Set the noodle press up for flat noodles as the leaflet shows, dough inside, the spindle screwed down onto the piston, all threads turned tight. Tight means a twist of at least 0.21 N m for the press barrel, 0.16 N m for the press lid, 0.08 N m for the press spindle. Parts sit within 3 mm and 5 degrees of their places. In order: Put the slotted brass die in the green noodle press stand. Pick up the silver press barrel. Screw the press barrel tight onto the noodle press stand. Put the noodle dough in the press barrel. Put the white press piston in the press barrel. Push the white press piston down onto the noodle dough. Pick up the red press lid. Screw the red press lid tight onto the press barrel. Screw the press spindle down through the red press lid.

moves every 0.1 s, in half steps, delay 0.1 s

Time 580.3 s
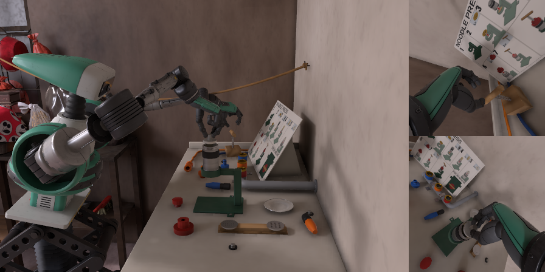C515 R502579548500600500597500525009t515534624i524559625m506558625r490542558l478541553e451542461 L533604687518587546403524491033t515477624i524429625m506429625r490460566l478461560e417580666

R500520500
R500520500
R497520500
R497516500t500504499i499494498r500500499l501501499
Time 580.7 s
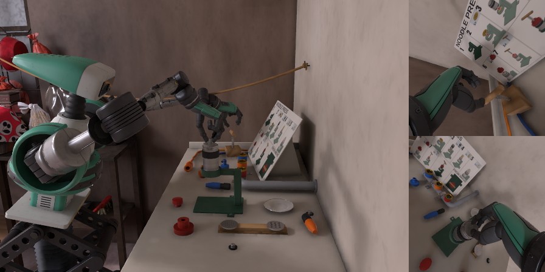C515 R502582548501600500597499524008t516536623i524560626m506559625r490542558l478541553e451543460 L533604687518587546403524491033t515477624i524429625m506429625r490460566l478461560e417580666

hold
hold
R496502501500500494500
R496498501502500487500
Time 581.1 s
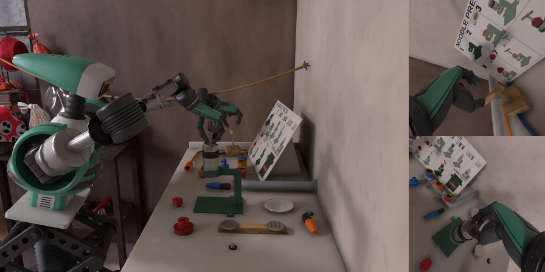C515 R502583549502600501597498524008t515536623i524560626m506559625r490542557l479542552e451543460 L533604687518587546403524491033t515477624i524429625m506429625r490460566l478461560e417580666

R493500501504500483500
R490500501506500479500e487494482
R490504501505498478500e487494482
R490508501504498481500
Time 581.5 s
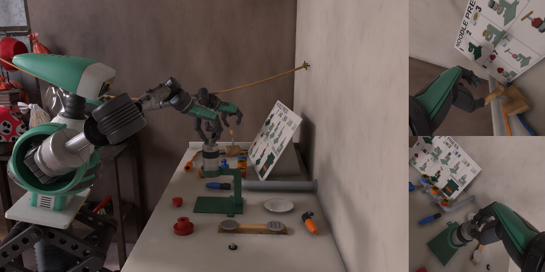C515 R502582548517598504595482524008t515536623i524559625m506559625r490542557l479542552e449542457 L533604687518587546403524491033t515477624i524429625m506429625r490460566l478461560e417580666

R493510501502500487500
R494512502t502503500m500495498
hold
hold
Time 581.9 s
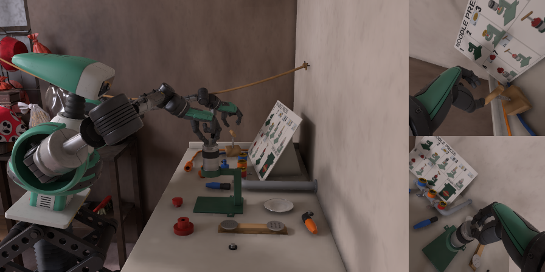C515 R501583548523597506594476523008t515537623i524559626m506560626r490542557l479542552e448543455 L533604687518587546403524491033t515477624i524429625m506429625r490460566l478461560e417580666

hold
R497502500
R497496497500500500500
R497496497
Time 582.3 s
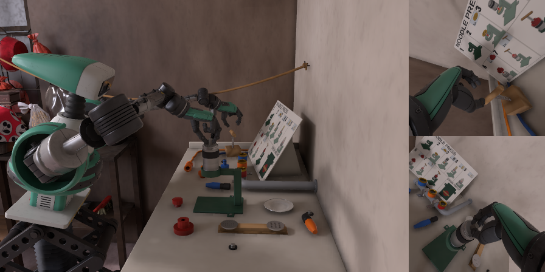C515 R501583548523597506594476523008t515536624i524559625m506559626r490542557l479542552e448543455 L533604687518587546403524491033t515477624i524429625m506429625r490460566l478461560e417580666

R497498497
hold
hold
hold
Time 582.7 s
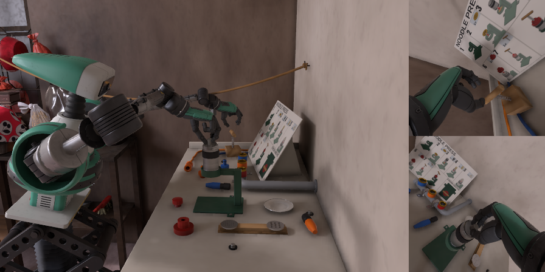C515 R501583548523597506594476523009t516535624i524559625m506558625r490542557l479542552e448543454 L533604687518587546403524491033t515477624i524429625m506429625r490460566l478461560e417580666

R497498500498500501500
R496498501497500505500
R498500504493500511500
R503502503489500515500
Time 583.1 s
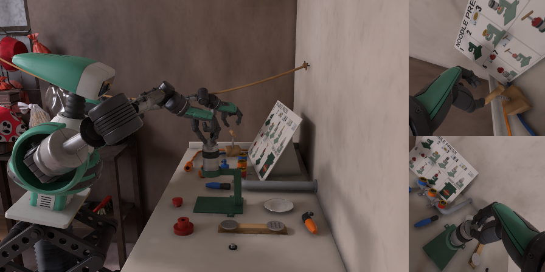C515 R501582548519598503595481524009t516535624i524559625m506558625r490542557l479542552e449542456 L533604687518587546403524491033t515477624i524429625m506429625r490460566l478461560e417580666

R504504505487500516500
R503504503489500515500
R501506502
R500508500
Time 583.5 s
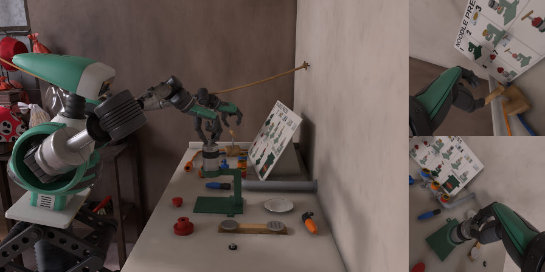C515 R502584548510599496596491525009t516535624i524559625m506558625r490542557l479542552e450542461 L533604687518587546403524491033t515477624i524429625m506429625r490460566l478461560e417580666

hold
hold
R497500500
hold
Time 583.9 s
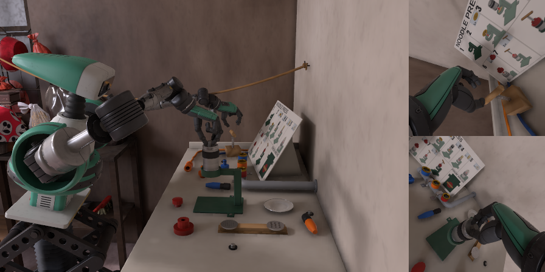C515 R502584548510599496596491525009t516535624i524559625m506558625r490542557l479542552e451542461 L533604687518587546403524491033t515477624i524429625m506429625r490460566l478461560e417580666

Ri499496499m500498499
R499498498t500501500i500499500m500499500
R499492498t500499500i500501500m500501500
R499478498t500498500i500501500m500501500
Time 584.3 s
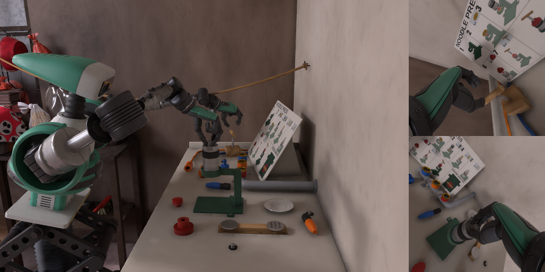C515 R502584548510599496596492525010t516534625i525559626m506558625r490542557l479542552e451542461 L533604687518587546403524491033t515477624i524429625m506429625r490460566l478461560e417580666

R500464497503500497500t500501500i500499500m500499500e490486498
R507450486508498488500t500500499i500500499m500501500e480486480
R515442471513498478500t500498500i500502500m500503500
R524464451518496472500t500491500i500509500m500510500r500500502l500499501
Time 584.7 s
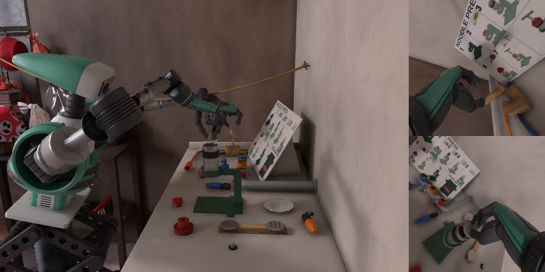C515 R503576546516599500596485525012t516533624i525560625m506559625r490542557l479542552e448540459 L533604687518587546403524491033t515477624i524429625m506429625r490460566l478461560e417580666

R528494434518494466500t499496500i499504500m500504500r500499504l500500503
R522524429516496466500t499494500i499506500m500506500l500498505
R513540434511496467500t499499500i499502500m500502500r500501504l500499503
R501550442503496476500t500493500i500507500m500507500r500500503e459548435
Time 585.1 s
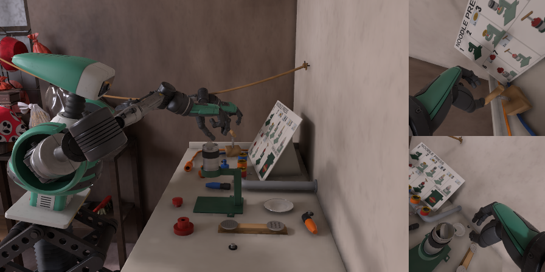C515 R510577532542590514586456525027t515526624i524568626m506567625r490542562l478540556e439551438 L533604687518587546403524491033t515477624i524429625m506429625r490460566l478461560e417580666

R493558445500496487500t500498500i500501500m500502500l500500502
R487560451496496495500t500494500i500506500m500506500r500500502
R483562455494498500500t500498500i500502500m500502500r500500502
R475562458493498501500t500493500i500507500m500507500r500499501l501500501
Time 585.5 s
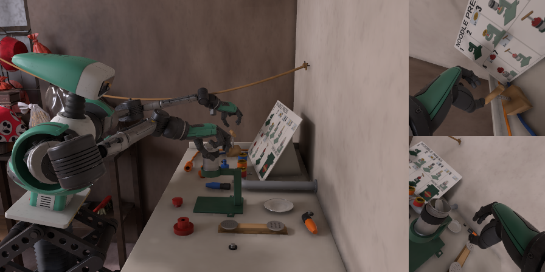C515 R508590520547587513583451528038t515521624i524573626m506573625r490542565l478540558e431560428 L533604687518587546403524491033t515477624i524429625m506429625r490460566l478461560e417580666

R469562463493496501500t500498500i500501500m500502500r500499501
R464560467493496504500t500494500i500506500m500506500
R460558471494498508500t500498500i500502500m500501500r500499501l500499501
R455558475493498519500t500493500i500507500m500506500
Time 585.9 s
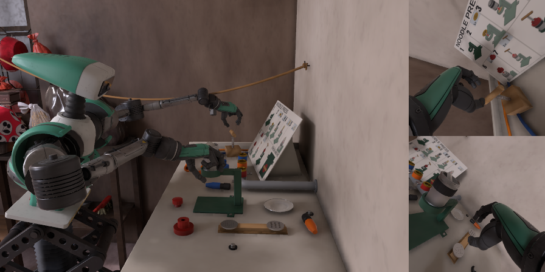C515 R500603513545589510583455532048t515516624i524578626m506578626r490541566l479539559e423568422 L533604687518587546403524491033t515477624i524429625m506429625r490460566l478461560e417580666

R454556479490496529500t500498500i500501500m500501500e478504490
R453552482490496537500t500494500i500506500m500506500e486496493
R450548484491496542500t500498500i500502500m500502500e495496497
R446548488492498541500t500493500i500507500m500507500e500496500
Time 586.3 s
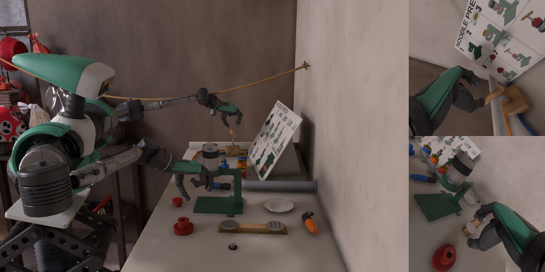C515 R489616508520598504591480537058t515510624i524583626m507583626r490540566l478539560e419569420 L533604687518587546403524491033t515477624i524429625m506429625r490460566l478461560e417580666

R448546491493498535500t500498500i500502500m500502500
R465540496494498524500t500494500i500506500m500506500
R483534499496498514500
R494520500498500507500
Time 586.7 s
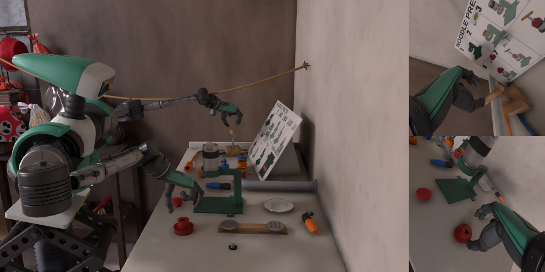C515 R480625507501600500592499539070t515505625i524590626m507589626r490540566l478539560e420569420 L533604687518587546403524491033t515477624i524429625m506429625r490460566l478461560e417580666

hold
hold
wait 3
R501500502
hold
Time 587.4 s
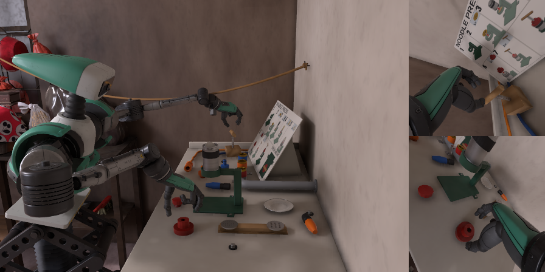C515 R480626507500600500592500538072t515504625i524590626m507590626r490540566l478539560e420569420 L533604687518587546403524491033t515477624i524429625m506429625r490460566l478461560e417580666

hold
hold
R500482500
R503460500500502497500
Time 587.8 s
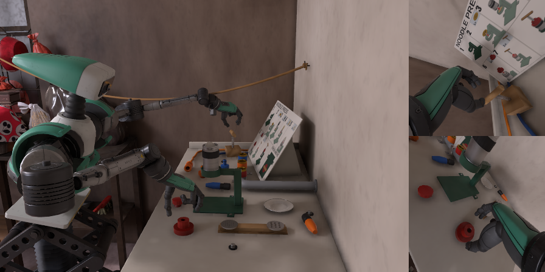C515 R480624507500600500592500539072t515504625i524590626m507590626r490540566l478539560e420569420 L533604687518587546403524491033t515477624i524429625m506429625r490460566l478461560e417580666

R518432503504512486500
R535410504509526474500
R550400507515540462500e517472514
R562400511519552458500e536460524
